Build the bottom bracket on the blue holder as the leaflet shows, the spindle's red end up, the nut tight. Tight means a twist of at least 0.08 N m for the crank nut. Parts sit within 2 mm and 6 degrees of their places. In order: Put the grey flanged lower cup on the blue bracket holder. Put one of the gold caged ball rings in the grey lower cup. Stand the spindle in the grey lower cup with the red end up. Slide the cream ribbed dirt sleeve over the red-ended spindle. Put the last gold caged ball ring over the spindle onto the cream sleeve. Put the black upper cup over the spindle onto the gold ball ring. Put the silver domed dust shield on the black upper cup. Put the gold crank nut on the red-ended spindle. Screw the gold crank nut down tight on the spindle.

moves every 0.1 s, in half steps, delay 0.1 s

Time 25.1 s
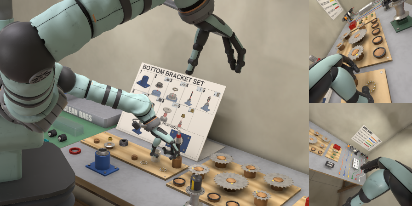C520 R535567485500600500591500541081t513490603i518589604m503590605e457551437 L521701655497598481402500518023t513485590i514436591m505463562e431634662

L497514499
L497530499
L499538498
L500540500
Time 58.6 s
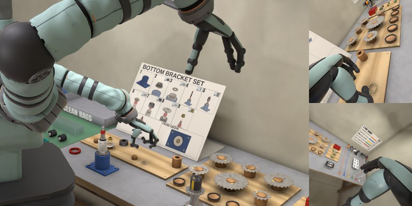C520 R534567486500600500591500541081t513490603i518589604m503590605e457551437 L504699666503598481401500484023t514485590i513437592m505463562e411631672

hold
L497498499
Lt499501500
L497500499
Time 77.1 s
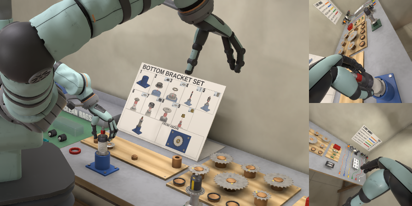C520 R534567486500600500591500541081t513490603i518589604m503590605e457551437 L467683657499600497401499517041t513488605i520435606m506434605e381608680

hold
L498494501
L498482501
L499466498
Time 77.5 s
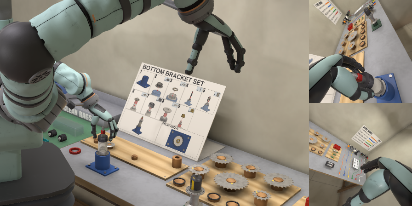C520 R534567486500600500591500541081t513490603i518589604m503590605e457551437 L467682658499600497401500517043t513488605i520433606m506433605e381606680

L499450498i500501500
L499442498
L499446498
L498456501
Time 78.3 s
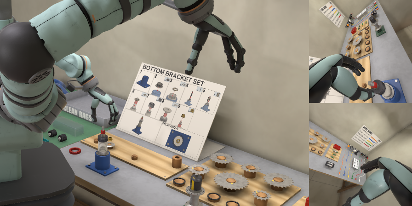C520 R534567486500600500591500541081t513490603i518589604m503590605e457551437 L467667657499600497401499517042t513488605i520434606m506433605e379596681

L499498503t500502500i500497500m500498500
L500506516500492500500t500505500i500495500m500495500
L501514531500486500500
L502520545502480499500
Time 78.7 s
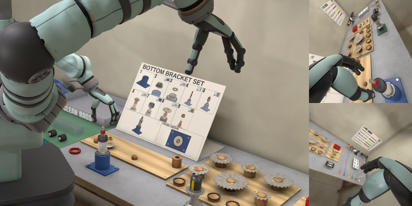C520 R534567486500600500591500541081t513490603i518589604m503590605e457551437 L467669661499600496401499512050t512492605i520430606m506429605e379596681

L501526556502474499500
L501534564502470499500
L503538567502468499500
L503544567502466499500
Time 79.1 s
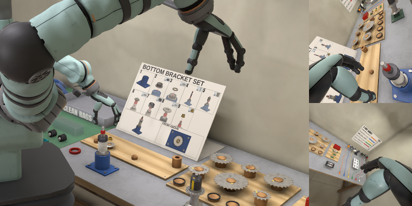C520 R534567486500600500591500541081t513490603i518589604m503590605e457551437 L468677675500600497401500490052t513493605i520429606m506428605e379602680

L502546565502466499500
L500550562502466499500
L501550556504468500500
L501548547504472500500
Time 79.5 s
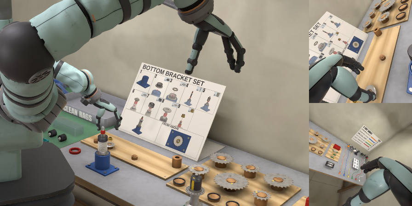C520 R534567486500600500591500541081t513490603i518589604m503590605e457551437 L469688689501600498406500465052t513493605i520429606m506428605e381612679

L501544538502474499500
L500534530502480499500
L500524521502486499500
L500512509502492499500
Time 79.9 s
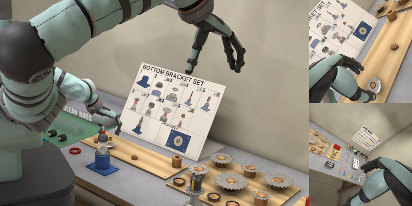C520 R534567486500600500591500541081t513490603i518589604m503590605e457551437 L470696695502600498412501452052t513493605i520429606m506428605e382619677

hold
L498496501
hold
L499498498
L499510498
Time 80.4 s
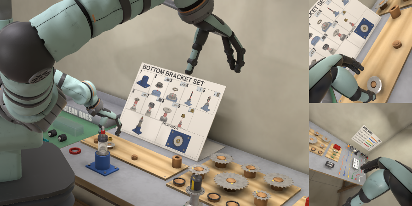C520 R534567486500600500591500541081t513490603i518589604m503590605e457551437 L470698696502600499413501450052t513493605i520429606m506428605e383622676

L500524500
L500530500
L499530498
L497524499
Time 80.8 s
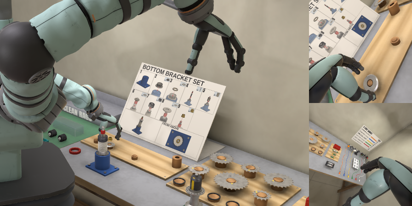C520 R534567486500600500591500541081t513490603i518589604m503590605e457551437 L470702696502600499413501450052t513493605i520429606m506428605e384625675

L497516499
L499508498
hold
hold
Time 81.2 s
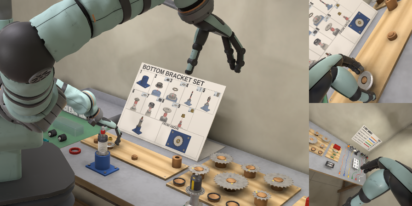C520 R534567486500600500591500541081t513490603i518589604m503590605e457551437 L470707696502600499413501450052t513493605i520429606m506428605e385628674

hold
L500494500
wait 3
Lt500497500i500504500m500505500
Lt500491500i500510500
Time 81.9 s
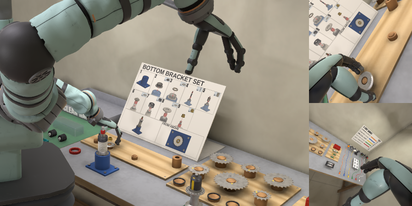C520 R534567486500600500591500541081t513490603i518589604m503590605e457551437 L470707696502600499413501450052t513493605i520429606m506428605e385628674

L497498499t500490500m500505500
Lt500497500i500505500m500505500
Lt500502499m500505500
Lt500497499i499504499m500501500
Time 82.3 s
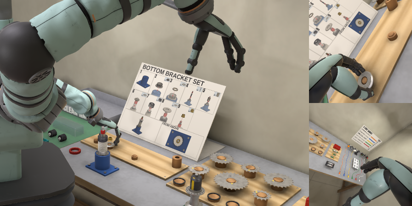C520 R534567486500600500591500541081t513490603i518589604m503590605e457551437 L470707696502600499413501450039t512487605i520436606m506435605e385628674

Lt501492499i499505499m500501499
hold
L499492498t501492499i500505499m500502499
L499484498
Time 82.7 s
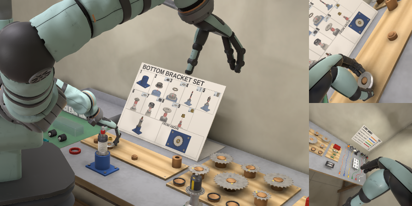C520 R534567486500600500591500541081t513490603i518589604m503590605e457551437 L470707696502600499413501450037t513487604i520437606m506436605e385628674

L499480498
L499480498
L499474498
L499464494
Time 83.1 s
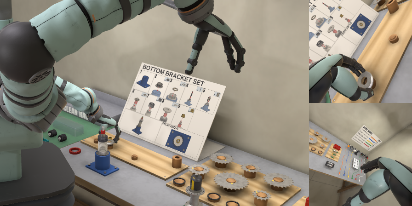C520 R534567486500600500591500541081t513490603i518589604m503590605e457551437 L470704696502600499413501450037t513486604i521437605m506436605e384626675

L498454483500502500500
L497444470500508500500
L497438454500516500500
L495432441501524502500
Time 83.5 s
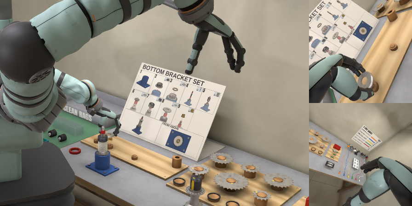C520 R534567486500600500591500541081t513490603i518589604m503590605e457551437 L470694692502600499412501452037t513486604i521437605m506436605e381620677

L496428434501528502500
L496426431498530501500
L495430429498530501500
L495440428499528503500
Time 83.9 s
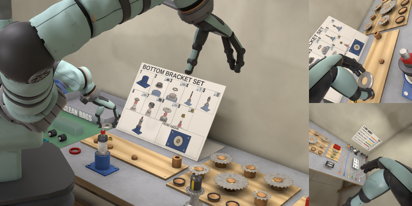C520 R534567486500600500591500541081t513490603i518589604m503590605e457551437 L469679678501600500404501471037t513486604i521437605m506436605e378607679

L495454429499524503500
L497472436498520501500
L496488447500518500500
L497498461500514500500
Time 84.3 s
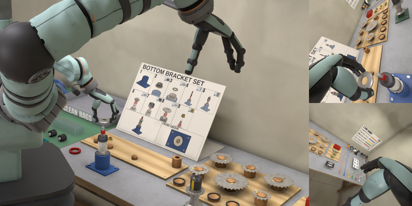C520 R534567486500600500591500541081t513490603i518589604m503590605e457551437 L467669663500600500401500489037t513486604i521437605m506436605e377601680

L498502476
L499500489
L498498496497502499500
hold
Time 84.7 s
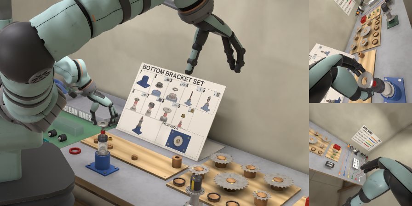C520 R534567486500600500591500541081t513490603i518589604m503590605e457551437 L467670658500600501400500495037t513486604i521437605m506436605e378602680

L500498500500500500500
hold
hold
L500498500496500497500
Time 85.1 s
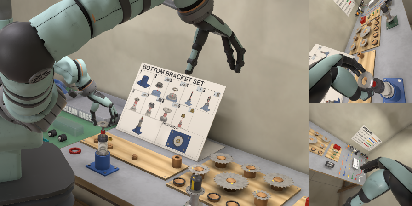C520 R534567486500600500591500541081t513490603i518589604m503590605e457551437 L467670657500600500400500495037t513486604i521437605m506436605e378602680

L500502500494500497500
L498510501
L498518501
L499522498
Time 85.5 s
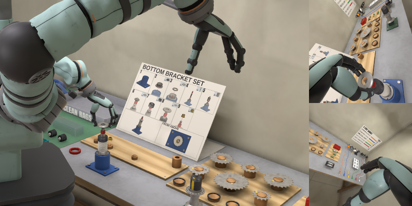C520 R534567486500600500591500541081t513490603i518589604m503590605e457551437 L467671657502600497400501496037t513486604i521437605m506436605e377603680

L499524498
L498524501
L498522501
L499518498
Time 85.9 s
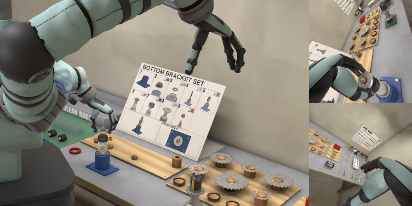C520 R534567486500600500591500541081t513490603i518589604m503590605e457551437 L467677658501600497400501495037t513486604i521437605m506436605e378607679

L499514498
hold
hold
hold
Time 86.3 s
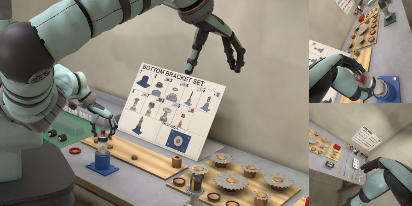C520 R534567486500600500591500541081t513490603i518589604m503590605e457551437 L467681657502600497400501495037t513486604i521437605m506436605e378611679

Lt500496500i499503500m500501500
Lt500501500i500501500m500501500
Li500499500m500499500
Lt500501500i500498500m500498500
Lt500502500i500497500m500497500
Lt500503500i500497500m500497500
Lt500503500i500495500m500496500
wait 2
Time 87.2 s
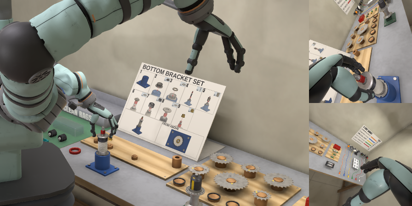C520 R534567486500600500591500541081t513490603i518589604m503590605e457551437 L467681657501600497400501495045t512490604i521433606m506432605e378611679

hold
L498490501
L498478501
L500464500
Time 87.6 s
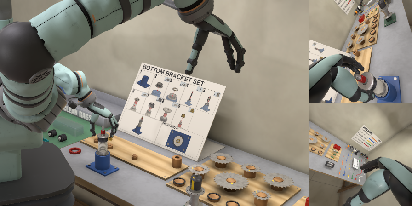C520 R534567486500600500591500541081t513490603i518589604m503590605e457551437 L467679658501600497400501495048t512491604i521430606m506430605e378610679

L500454500i499500500
L499452498
L499456498
L499468498
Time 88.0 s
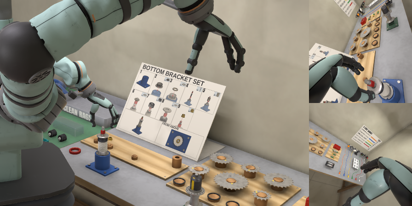C520 R534567486500600500591500541081t513490603i518589604m503590605e457551437 L467670657502600497400501495048t512491604i520430606m506430605e377603680

L500484500
hold
hold
hold
L498504517500494500500t500494500i500505500m500505501
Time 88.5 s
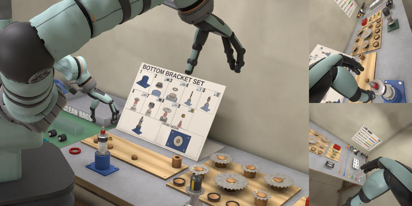C520 R534567486500600500591500541081t513490603i518589604m503590605e457551437 L467667658502600497400501495049t512492604i520430606m506430605e377600680

L499510535500488500500t500489500i500511500m500510501
L500514550500484500500t500496500i500501500m500502500
L500518562501480502500i500501500m500501500
L500522575501476502500t500496500i500504500m500504500
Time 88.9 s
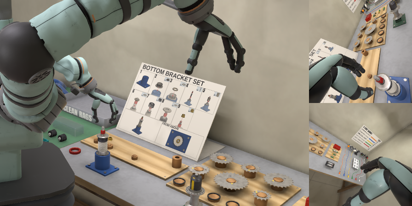C520 R534567485500600500591500541081t513490603i518589604m503590605e457551437 L468670666501600497401501486036t512485605i520436606m506436605e377600680

L499526585503472501500t500496500
L499532590503470501500t500496500
L501536589503470501500t501496499i500503499m500503499
L500540587503470501500t500499500i500500499m500500499
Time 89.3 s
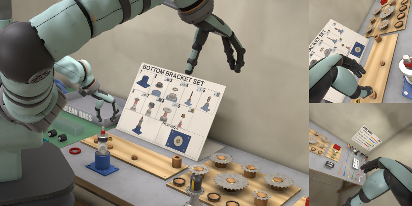C520 R534567486500600500591500541081t513490603i518589604m503590605e457551437 L468678685501600498406500465028t512481605i520441606m506441606e378606680

L499544585503470501500
L500548580503470501500i500499500m500499500
L501548572503472501500
L500544559504476500500
